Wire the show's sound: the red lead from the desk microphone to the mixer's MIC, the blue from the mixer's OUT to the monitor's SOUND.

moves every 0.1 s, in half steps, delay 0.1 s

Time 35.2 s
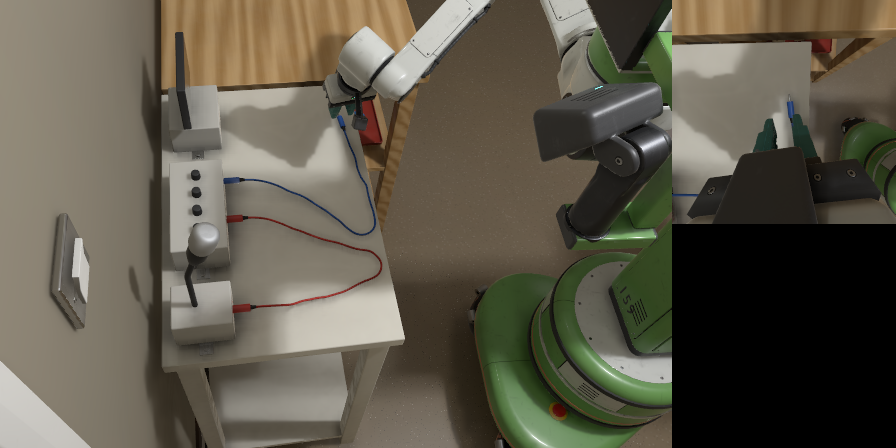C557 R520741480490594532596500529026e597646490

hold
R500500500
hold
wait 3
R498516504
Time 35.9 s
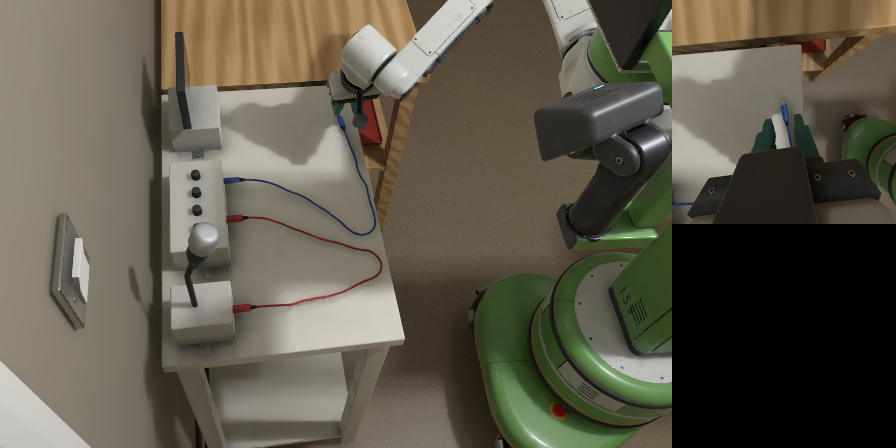C557 R521741481491594533596500527028e597646490

R498534508
R498548508
R498550508
R499542506e489528502
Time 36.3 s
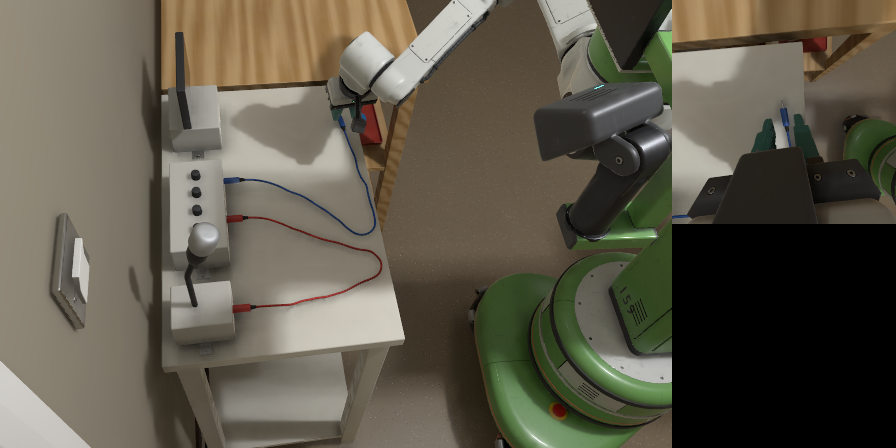C557 R521749482491594532596500527028e596653490

R499530503
R500516500
hold
hold
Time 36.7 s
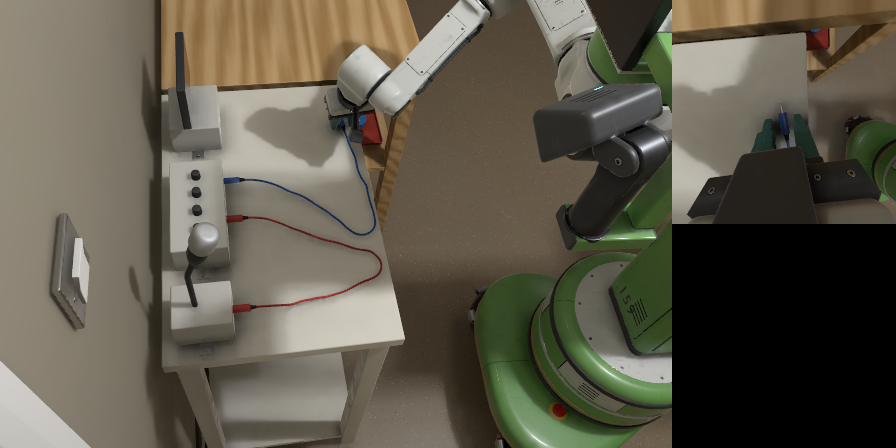C557 R521754483491594533596500527028e595656490

R500498500500500500472
hold
hold
hold
hold
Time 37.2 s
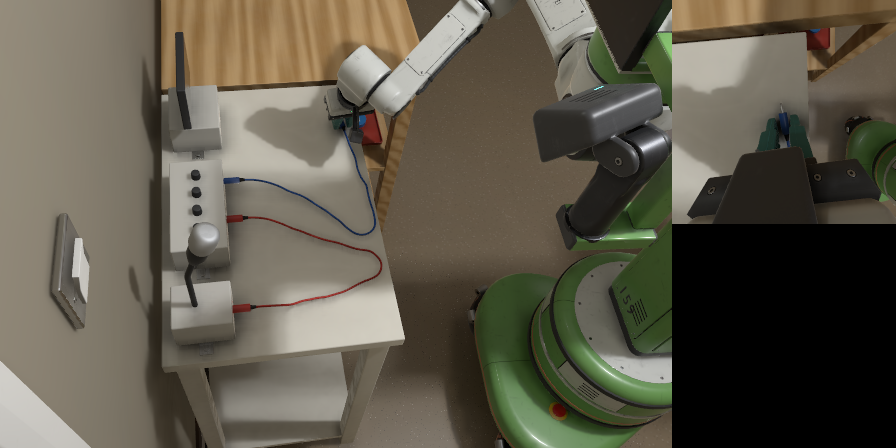C557 R521754483491594533596500527011e595656490

hold
hold
hold
R500482500
R497464499500496500500
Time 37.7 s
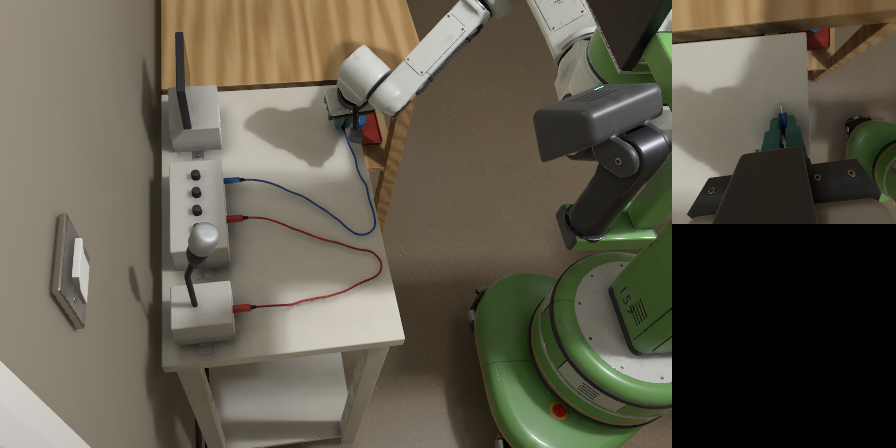C557 R521754483491594532596500527010e595655490

R482452502500482500500
R462454504500468500500
R441468505500452500500e473460496
R430486506500442500500e462470494
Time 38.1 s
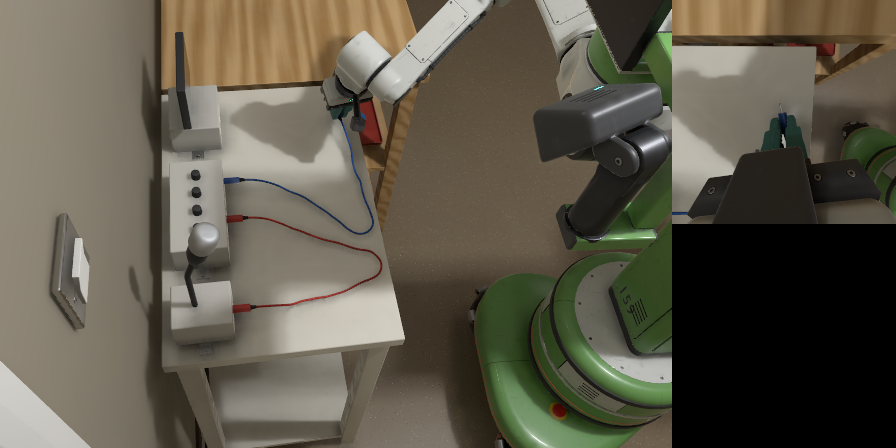C557 R515745483485594531590500543010e593647490

R425496506500438500500e460478493
R427500505500438500500e462484494
R427500505500436500500e458482492
R427500505500436500500
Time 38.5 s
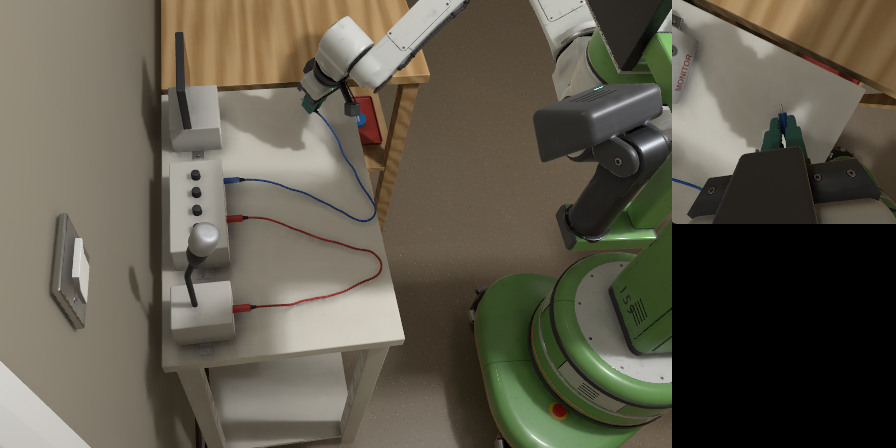C557 R500744484474594521563500578010e584643488

R428498504500436500500e460502490
R430500503500438500500e460510490
R430500503500438500500e447502485
R427500502501438502500e439502480
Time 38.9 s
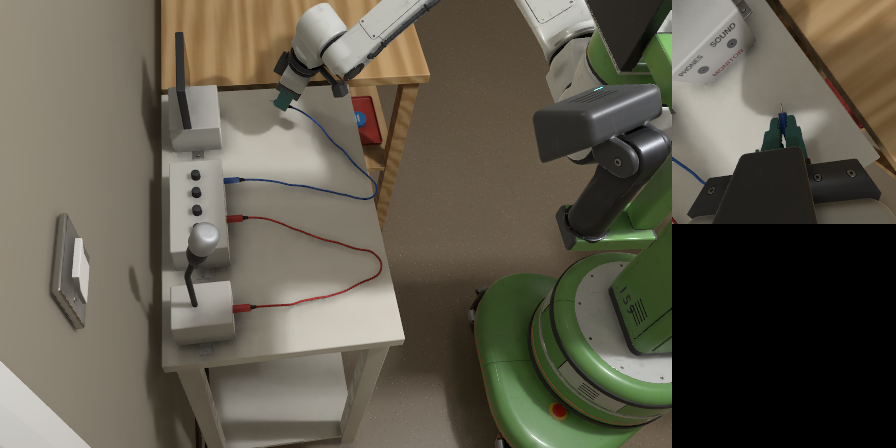C557 R484744485468594507522500598010e574643485

R427504502501446502500e441518479
R430506499500458500500e442532478
R442504495500474500500
R461506495
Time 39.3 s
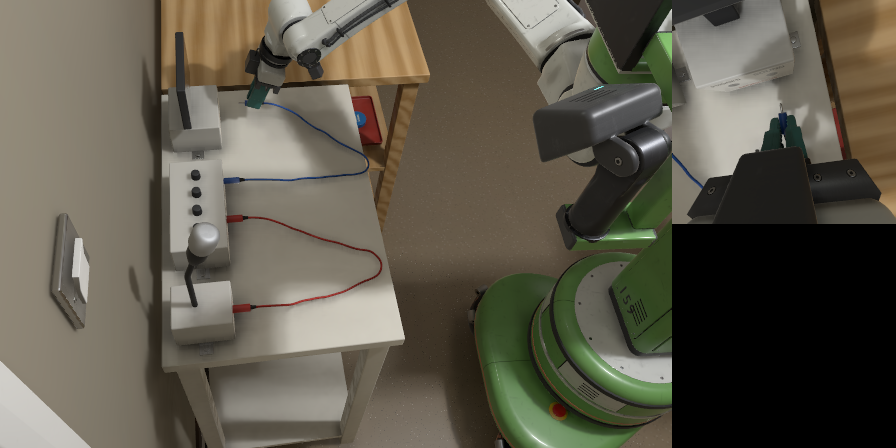C557 R469745485467594495487501599010e563648481

R482502498
R494500499
hold
hold
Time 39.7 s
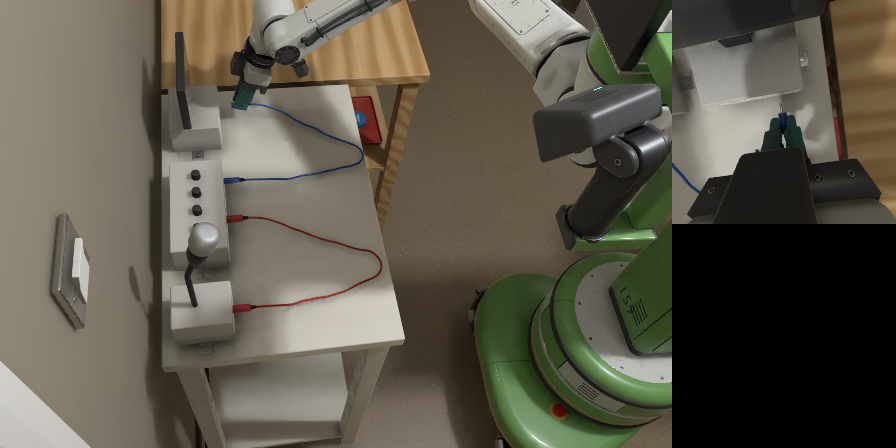C557 R466746485466594495485500599010e561650480

R492500498
R483500499
R482500498
R484498498
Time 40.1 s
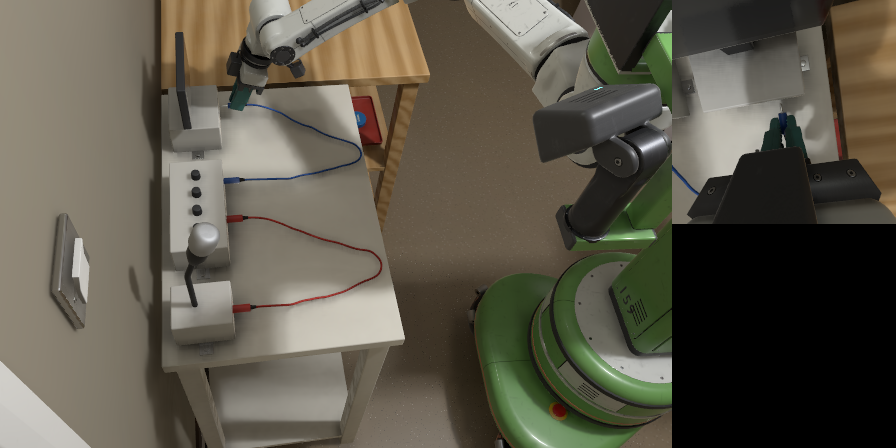C557 R463746484467594495485500599010e558651479

R483498497
R479500497
R476500497
R476498497501500502500
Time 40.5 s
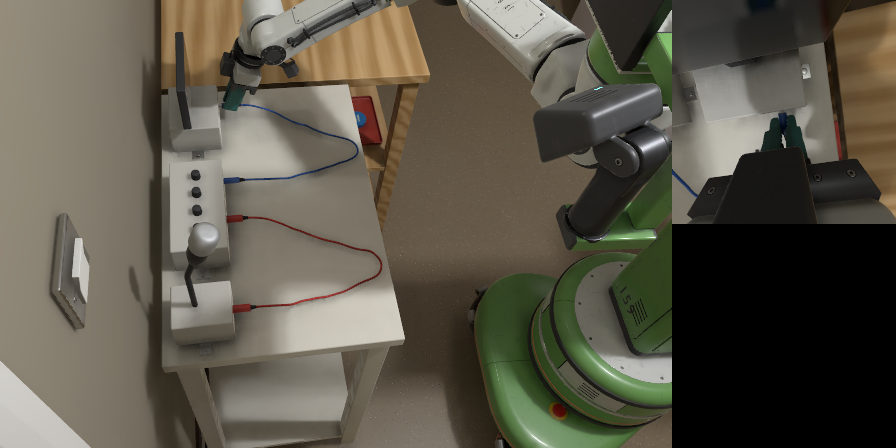C557 R460746484468595494485501599010e556653477

R476496497
R479496497
R493496500e501492502
R501496502
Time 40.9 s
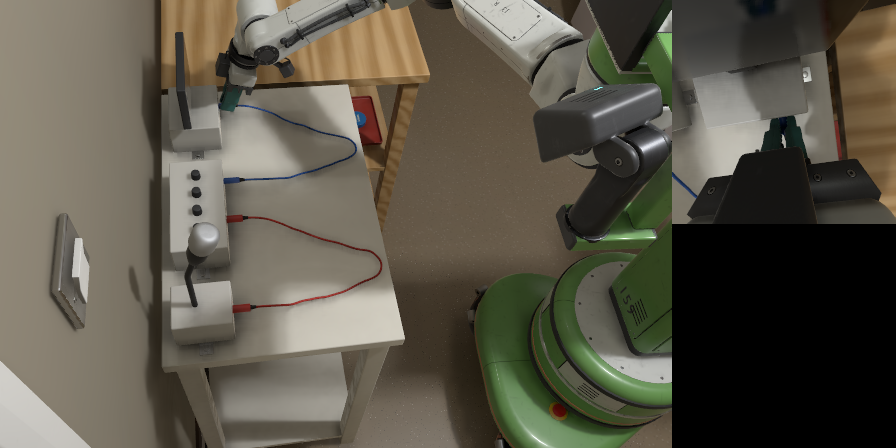C557 R459746484468595495485500599010e554653476

hold
hold
R500496500498500501510
hold
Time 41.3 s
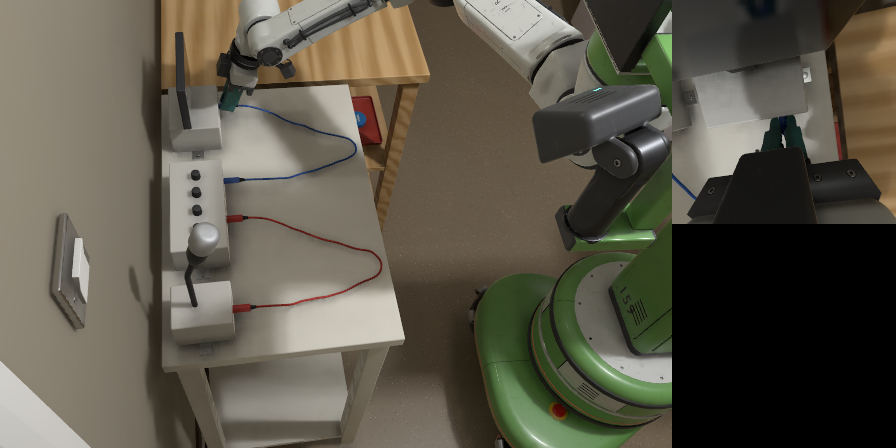C557 R459746484467594495485500599010e555652477

hold
R500496500501500502500
hold
R503500501
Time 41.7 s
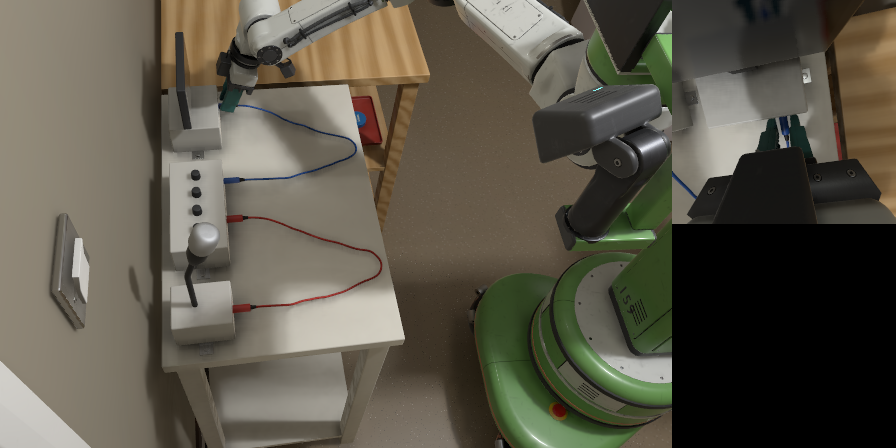C557 R459746484466594495485500599020e555652477

R503498501
R506486501
R510468501500500500503
R522448500
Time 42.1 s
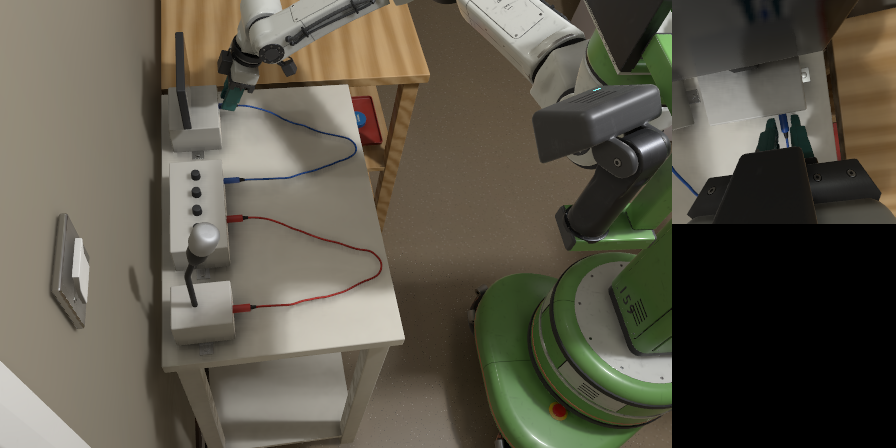C557 R460743484466594495485500599023e557650478

R536432496500500500515e540438517
R557430489e556426520
R579436481500500500522e571422520
R593442477e580422516
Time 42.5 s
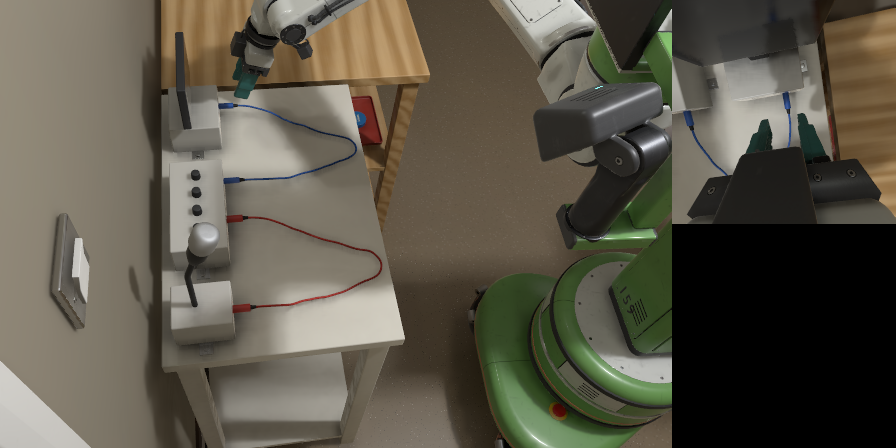C557 R471729482466594495485499599047e568635482

R593444474499500498518e588434514
R584452478e586462515
R570460483497498499507e582488515
R551470486e562494510
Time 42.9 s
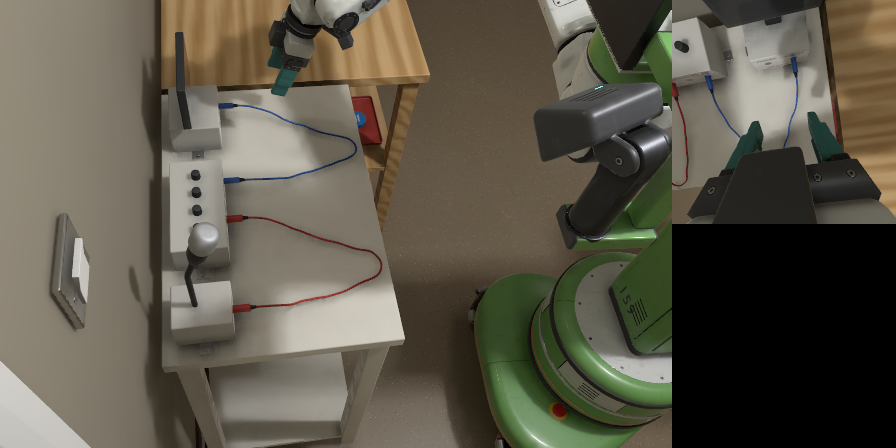C557 R489719478466594495485500599070e586626485

R534480490500500500500e535490503
R516490495e514492500
hold
hold
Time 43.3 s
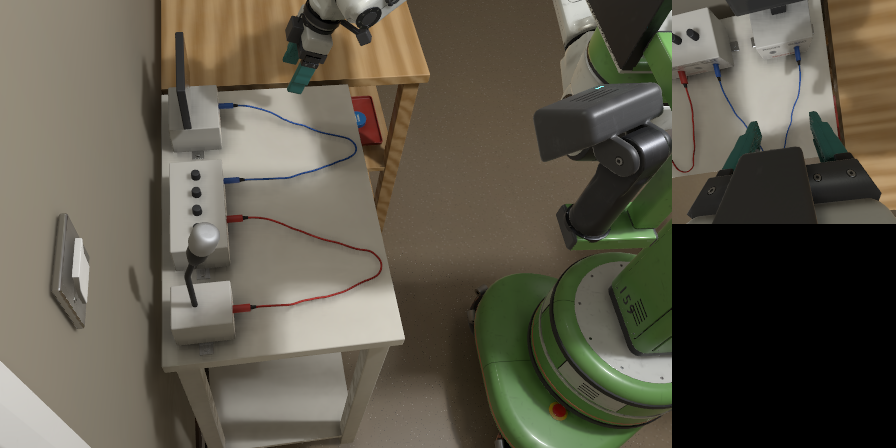C557 R493716476466594495485500599070e591624486

hold
hold
hold
hold
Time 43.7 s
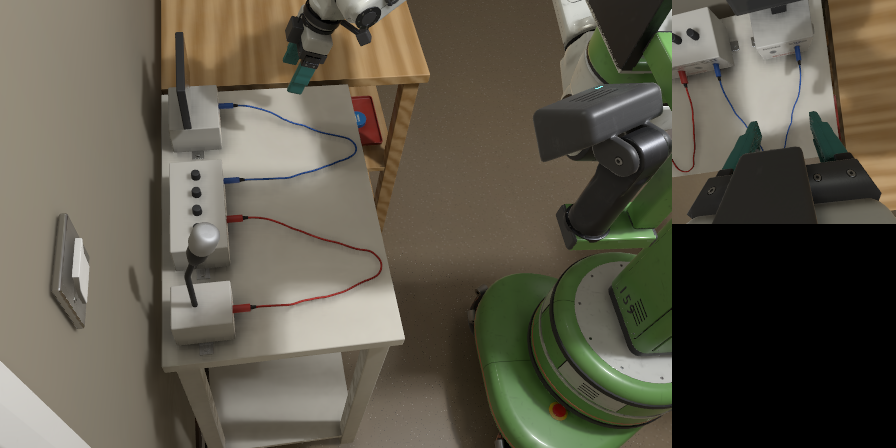C557 R493716476466594495485500599070e591624486

hold
hold
hold
hold
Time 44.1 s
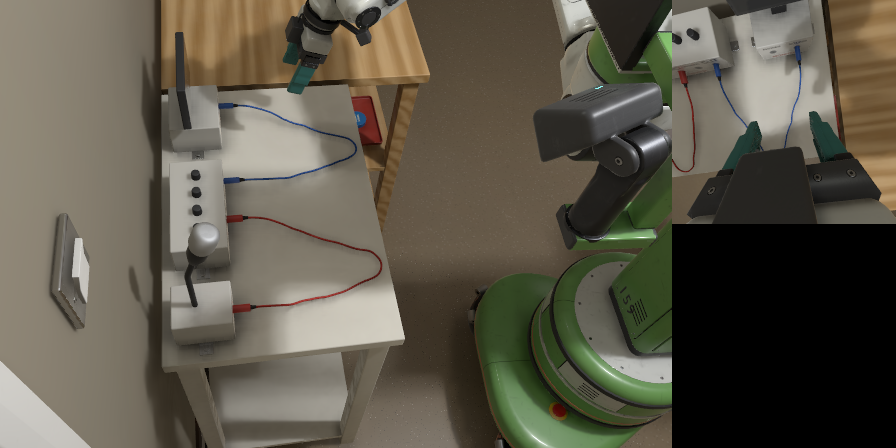C557 R493716476466594495485500599070e591624486

done
